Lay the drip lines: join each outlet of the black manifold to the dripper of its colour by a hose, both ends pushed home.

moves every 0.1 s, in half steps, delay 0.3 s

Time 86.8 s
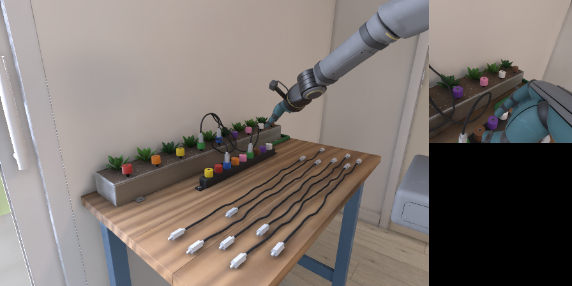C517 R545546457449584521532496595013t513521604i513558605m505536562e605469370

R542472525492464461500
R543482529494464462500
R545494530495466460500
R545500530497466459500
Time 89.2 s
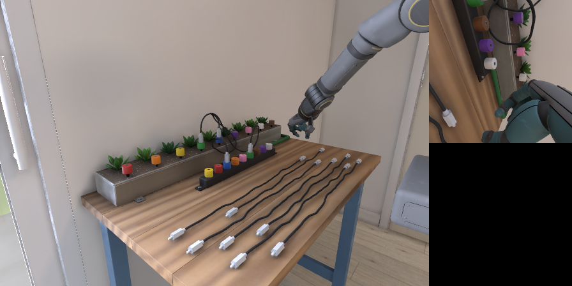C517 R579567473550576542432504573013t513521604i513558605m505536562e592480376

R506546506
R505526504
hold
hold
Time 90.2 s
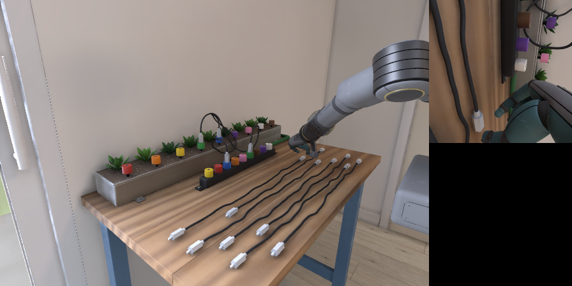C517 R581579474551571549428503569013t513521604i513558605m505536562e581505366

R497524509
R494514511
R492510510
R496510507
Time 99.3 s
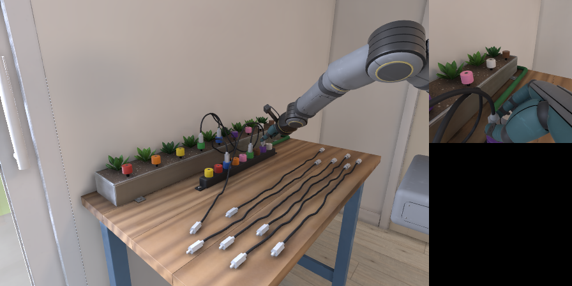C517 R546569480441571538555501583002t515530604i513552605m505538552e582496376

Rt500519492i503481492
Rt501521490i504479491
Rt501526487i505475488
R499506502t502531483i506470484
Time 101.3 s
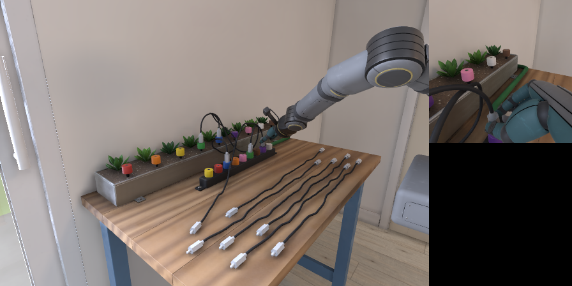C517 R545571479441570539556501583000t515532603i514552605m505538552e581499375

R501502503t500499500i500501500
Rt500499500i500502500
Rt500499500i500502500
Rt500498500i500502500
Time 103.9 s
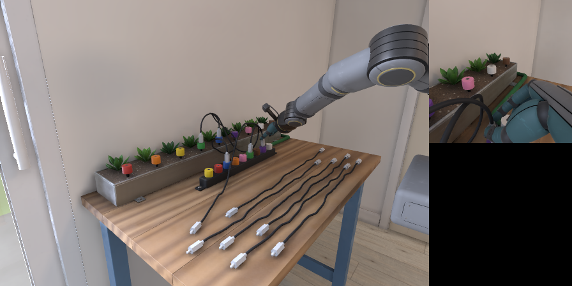C517 R546566480443571542555496583002t513529605i514549606m506537562e582498373

Rt501509497i502491496m500500497
R504500501t501511497
R508502503i501492497
R508504503m500500497
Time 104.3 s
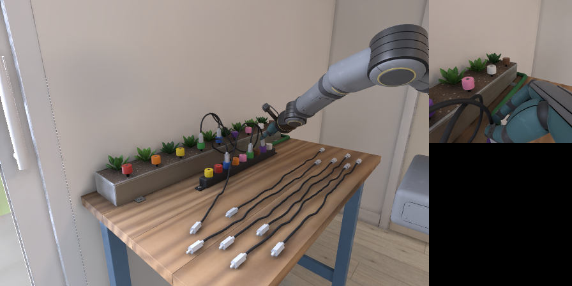C517 R546566480443571542555496583000t513529604i514546606m506537562e582498373

R506508502
R503512503t501511497i502490497m500500497
R501516503t500512496i502488496m500500497
R499520502t500514495i502486495
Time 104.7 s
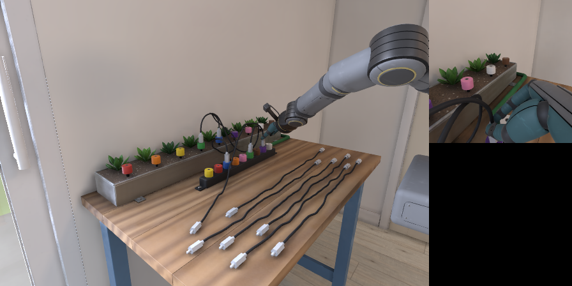C517 R546566480443571542555496583000t513531604i514546605m506537558e582498373

R497524501t500516494i502484493m500500498
R498528499t500518493i503483492m500500498
R496530499i502482492
R497528501m500501498
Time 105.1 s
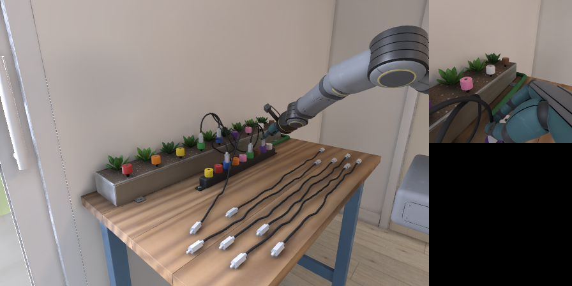C517 R547567480442570542555495583000t515531605i515546606m506537555e581499373

R497532501499500497500t498518493
R496528501
hold
hold
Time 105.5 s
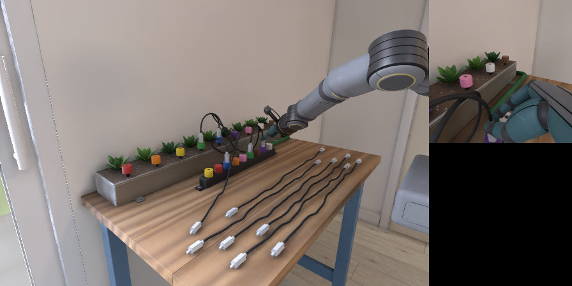C517 R547568480442570543556495583000t516532604i516546606m506538553e581501372

hold
R499512502
R501500503t498517493
R503498503t497511496i500487494m500499502
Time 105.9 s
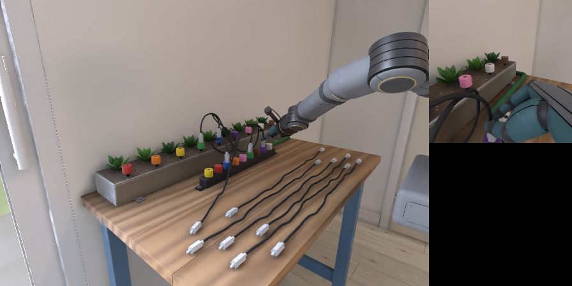C517 R547568480442569543556495583000t517532604i516547606m506538552e581501372

R503498503t497499499i499500498m500498506
Rt497490500i498509499m500500507
Rt497489500i498511500
Rt497489500i498512500m500500504
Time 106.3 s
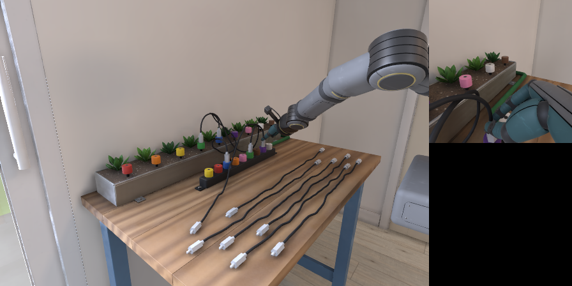C517 R547568480443570542555495583000t515531604i514547605m506537554e581500372

Rt499494500i499506500m500499503
Rt500499500i500501500
R502496501
R511486493
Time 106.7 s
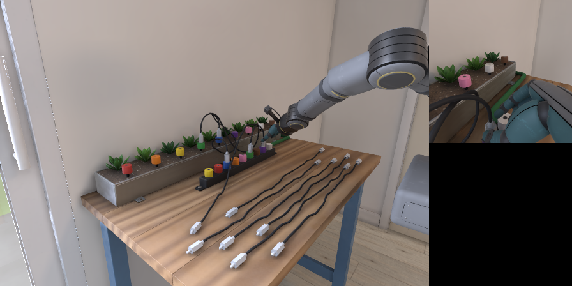C517 R547568480443571542555495583015t512520604i513558605m506536561e581500372

R524468485
R539446473
R550428464
R554406459500498500500
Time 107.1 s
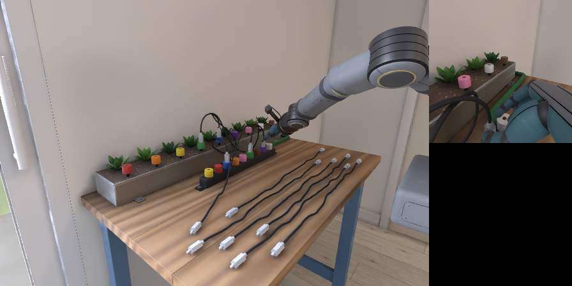C517 R548566479443571542555495583014t513521604i513558605m506536562e582498371

R551390456500494500500
R530384451498484499500
R503390442497474501500
R468420426497464501500
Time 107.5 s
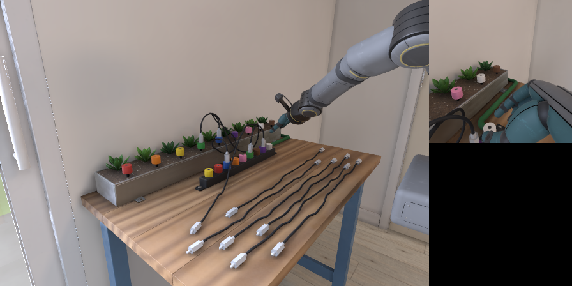C517 R556553473442570542554495584013t513521604i513557605m506536562e590486365

R441452414497456501500
R424480406497452501500
R416494406497448501500
R420502407497448501500e537476502
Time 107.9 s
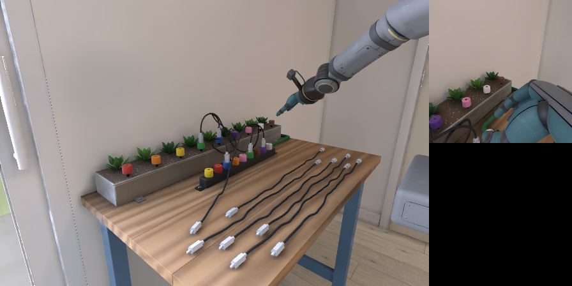C517 R554539462436571531540496591013t513521604i513557605m506536562e604472360

R423504410497448501500
R429506412497448501500
R432504415497448501500
R436504415496448501500
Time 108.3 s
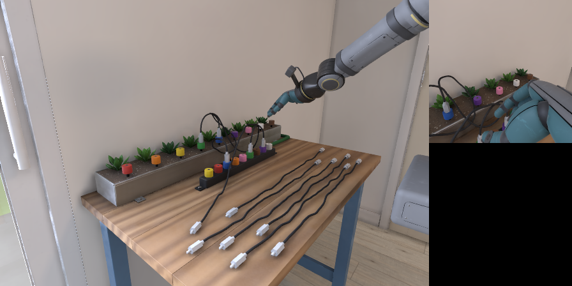C517 R542538449431571515517497598013t513521604i513557605m506536562e609469360

R439504413496448499500
R441504412496448499500e517480542
R442504410497446501500e512486540
R442504410497446501500e503490539
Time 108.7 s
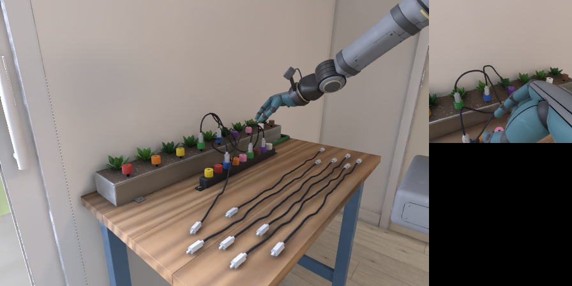C517 R531539433430571492487499599013t513521604i513557605m506536562e614465365

R441504412497448501500e497496539
R437504413498448499500e486502535
R432502413498448499500e474510527
R428506414496448499500e460518518
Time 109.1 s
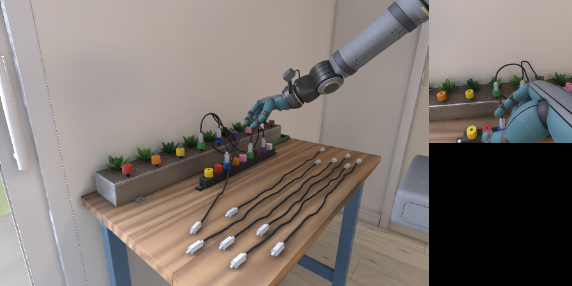C517 R522540418435571472460500592013t513521604i513557605m506536562e615463371

R426512413496448499500e449528508
R424530413497448497500
R425548415499448497500
R430576421499448497500
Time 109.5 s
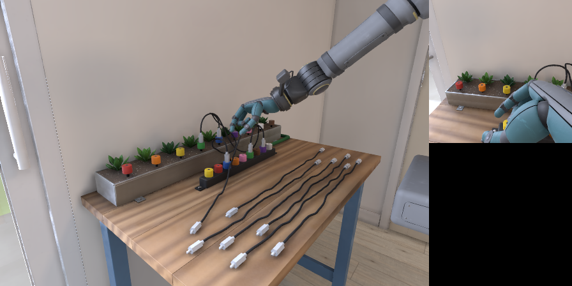C517 R511541404446571454436501577013t513521604i513557605m506536562e610465374

R437598432498450499500
R446616441498456499500
R454624450498462499500e416602505
R462620457498474499500
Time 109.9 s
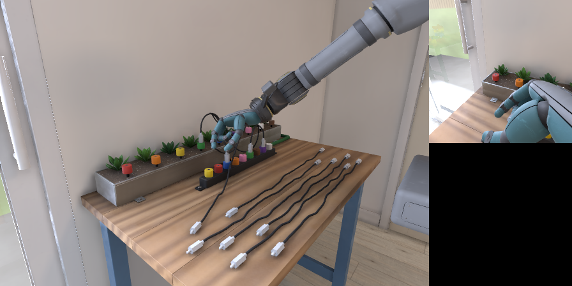C517 R502549392460571443420502559013t513521604i513557605m506536562e601471374

R468610464
R474592470
R481572476
R488546485
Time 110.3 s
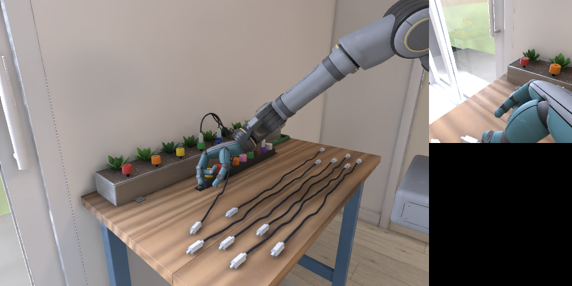C517 R494569383473571435409504542013t513521604i513557605m506536562e586489375

hold
hold
hold
hold
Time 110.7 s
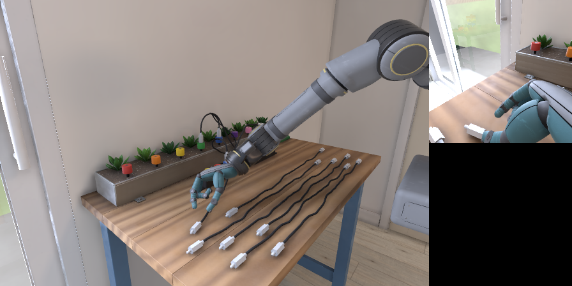C517 R491579379473571434409504541013t513521604i513557605m506536562e583496375

R497506490
R492514480
R489526471
R488532468
R491534478
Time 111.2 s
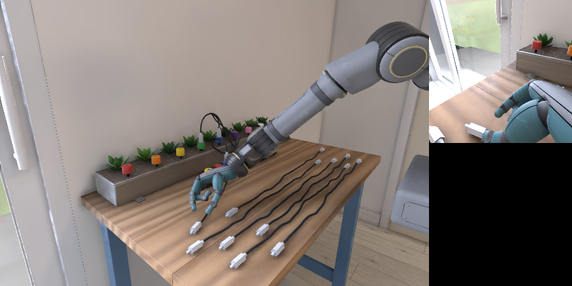C517 R491580378473571435409504541013t513521604i513557605m506536562e582497374

R496530488
R499520496
hold
R502504501
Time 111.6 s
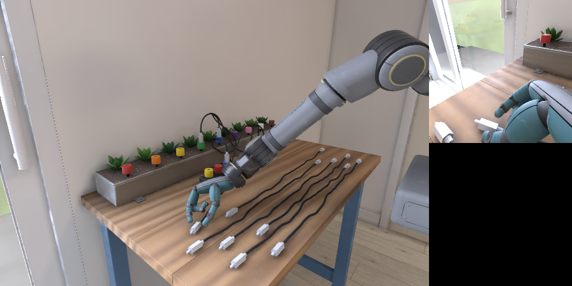C517 R489585374473571435409504541013t513521604i513557605m506536562e581501373

Rt500503500i500498500
Rt500505500i500496500
Rt500505500
Rt500504500i500495500
Rt500504500i500495500
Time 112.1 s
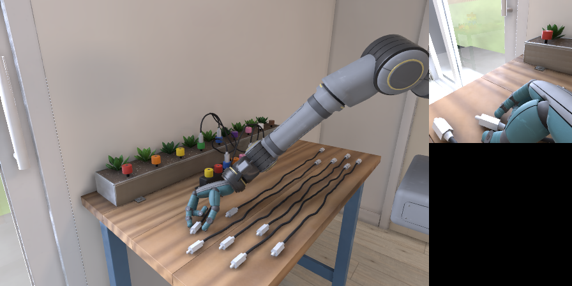C517 R489586374473571435409503542012t513522604i513557605m506536562e581502373

Rt500504500i500495500
Rt500502500i500494500
Rt501511497i502488496
Rt502522490i504477489m500500498
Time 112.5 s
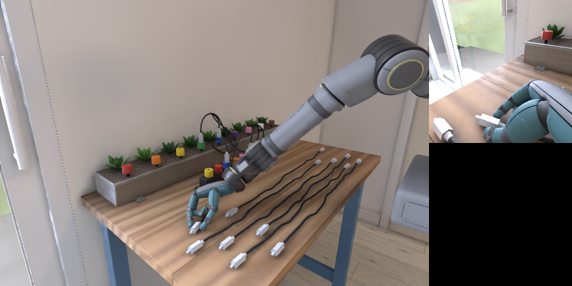C517 R489586374473571435409503542006t513527605i513553606m506536562e581502373

Rt504532483i506470482m500500497
Ri505473484
Rt504529485i505475487m500500497
Rt503530485i505474486m500500497
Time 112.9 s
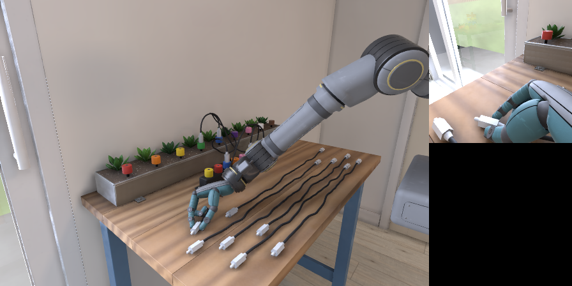C517 R489586374473571435409503541002t513528604i514549605m506536561e581502373

Rt504531484i506473485
Rt503528486i505475487m500500497
Rt504531484i506472485
Rm500500497
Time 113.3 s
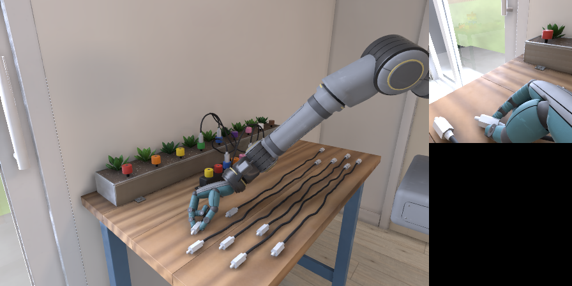C517 R489586374473571435409504541002t513529604i514549605m506536557e581502373

R501496503t504530485i506474486e501502492
R499480502t503528487i505475487m500501498
R499458502t503524489i504479489
R499426504t502517494i502486494
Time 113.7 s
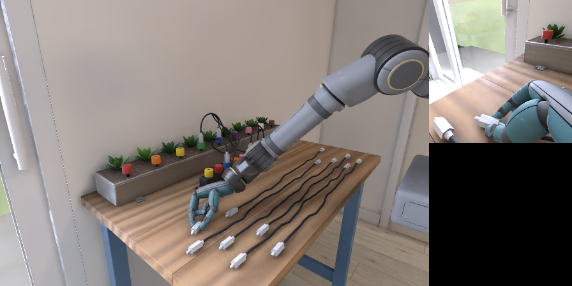C517 R489586374473571435409504541002t513529604i513549605m506536554e581502373

R498402506t502511497i501491497m500501499
R500382513505498498500t503511496i501491497
R503370522513494494500e539426497
R520376545522490493500t503512496e541428497
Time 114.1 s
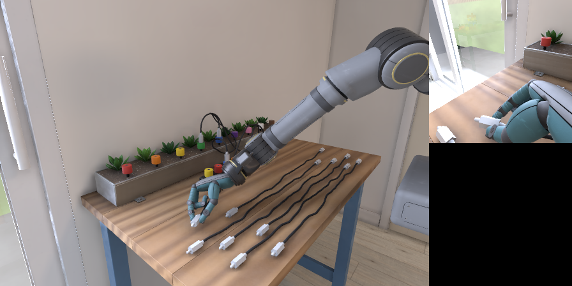C517 R489578374473571435409504541003t511528604i513549605m506537553e583496372

R541392571527488490500
R563418594532484488500
R576440606536482487500t503513496
R582454613541480486500t503515495i502488496
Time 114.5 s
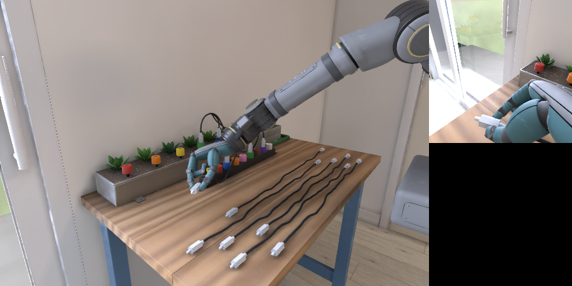C517 R491559379478577440408503538004t512528604i513550605m506538552e589485372

R584464613542480487500t503518494i502486495
R584466611542480487500t503520492i503483493
R583468609544480488500t503521491i503481491
R580470606546478490500t503523490i504478490
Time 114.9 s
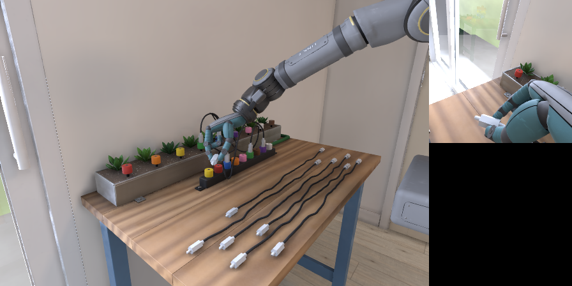C517 R503551396488589455404502529003t513529604i513550605m506538552e595477374

R579472603548478491500
R578472601547478493500t507521491
R576472598547478493500t510515495i498485494
R576472598546478495500t512513496i500488496
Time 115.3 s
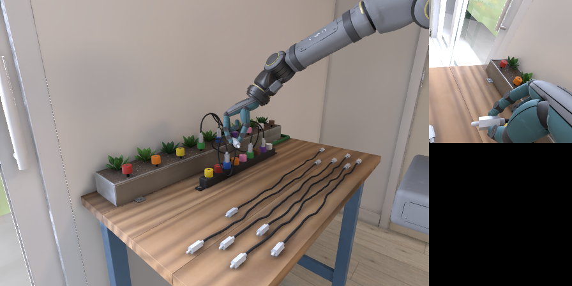C517 R514547411496596474402501520000t508531603i519549605m506538552e598473376

R575474596546478495500t511510497i500492497
R576474598547478497500
R576474598547480499500t503511497
R578474599546478501500t500510497
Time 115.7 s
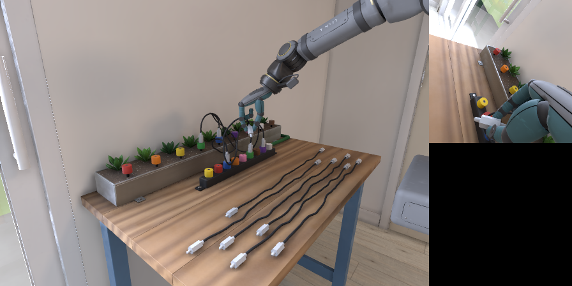C517 R527543429501600502400501507003t514529604i513550605m506538552e605468378

R577474602546478501500
R571474609548478502500
R557476617547478504500
R527480625547480505500
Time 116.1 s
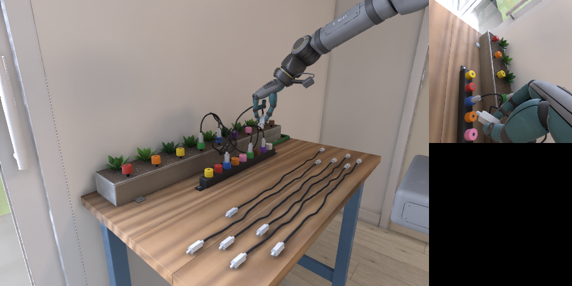C517 R539539445499597526400500496003t516529604i513551605m506538552e612464381

R494484629544480507500t499510497
R455490626542482506500t499513496i502488496
R426498616540482507500t500515494i503485495
R408506608535482508500t502518493i503483494
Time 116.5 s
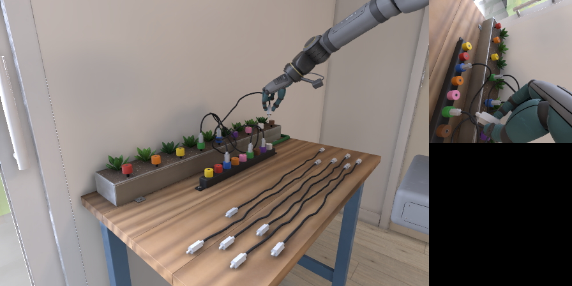C517 R544535464492587548401500484003t515529604i513551605m506538552e613464387

R400518601531484508500t502520492i503481492
R408542589523488506500t503521491i503479491
R422568575515492505500t503522490i504478490
R444586553509496503500e455586552
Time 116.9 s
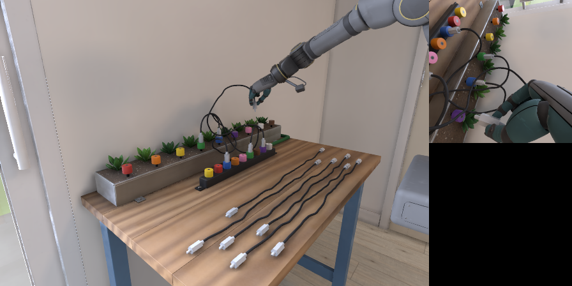C517 R532535482484576563403500475002t513530604i514550605m506538552e602473397

R464592532e466570539
R480582516
R490566505t503519492i504481492
R497542503t502512496i502488496
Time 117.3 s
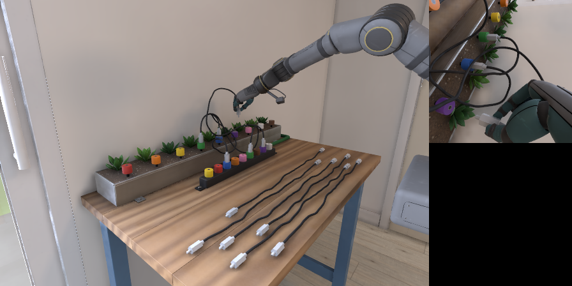C517 R522546492481571568404501472002t513530604i513550605m506538552e594487406

Rt502509497i502490497
R500508500
hold
hold
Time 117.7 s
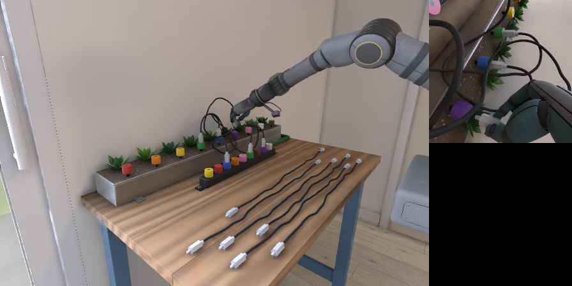C517 R520555493481571568404500472003t513529604i513551605m506538552e592491408

hold
R500502500501500503500
R500506500503500503500
R501508498502500505500
R500508500503500503500
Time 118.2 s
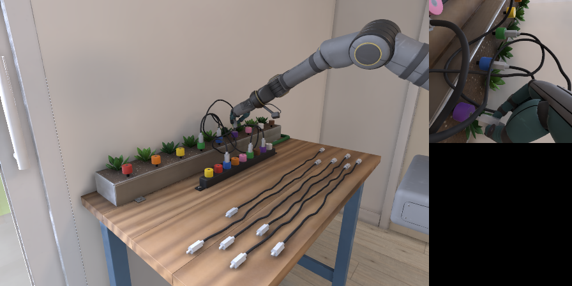C517 R520555493480571568404500472003t513529604i514551605m506538552e592491408

R500508500503500503500
R500508500
R500508500
R502508501
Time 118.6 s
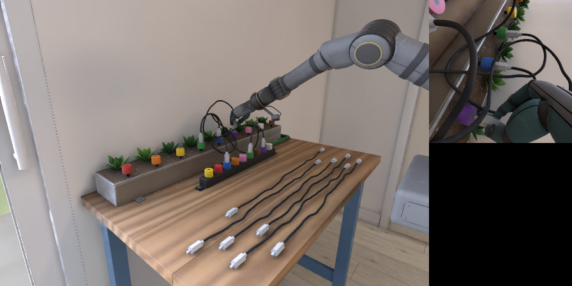C517 R520556493479569569404499472003t513529604i514551605m506538552e592491408

R502508501
R504508501
hold
R501506503t502512496i501487496
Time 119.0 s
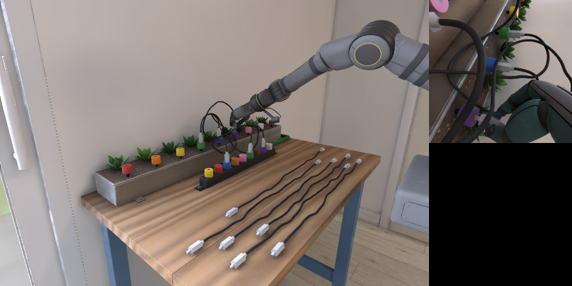C517 R520557493479568570404498472003t513529604i514551605m506538552e592491408

Rt503515495i502485494
Rt503517494i503483493
Rt504519492i504481491
Rt504522491i504479491
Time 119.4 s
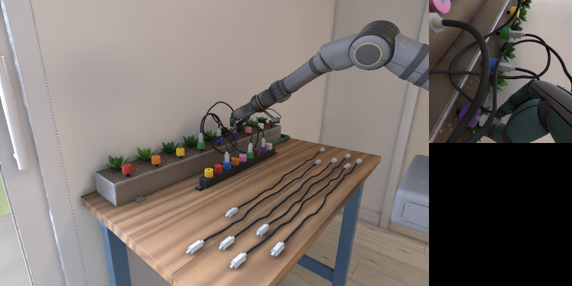C517 R520558493478568570404498472003t512529604i513551605m506538552e592491409

Rt505527487i505475487m500500501
R504506501t506531483i507471483
R504510501t506532482i507470482
R503512503t506532482i507469482
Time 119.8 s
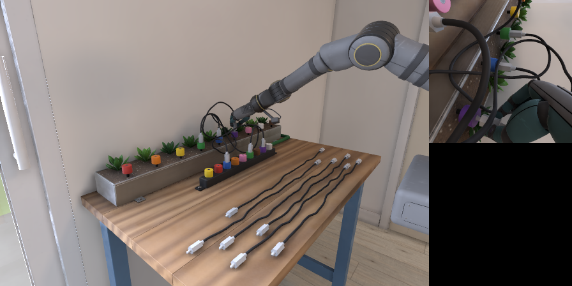C517 R520558493478568570404498472002t512529604i513550605m506538552e592492409

R505514504
R504516506
R507518504
R506520506
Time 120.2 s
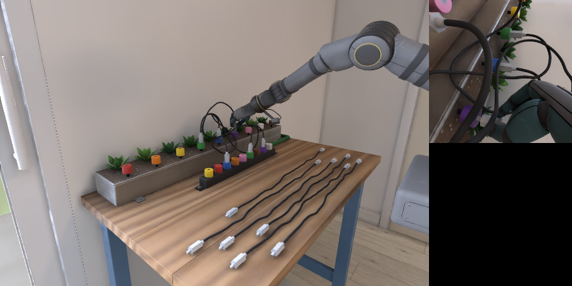C517 R520558493478568570404498472001t512531603i513550605m506538553e592492409

R508522507
R508522507
hold
R506518506
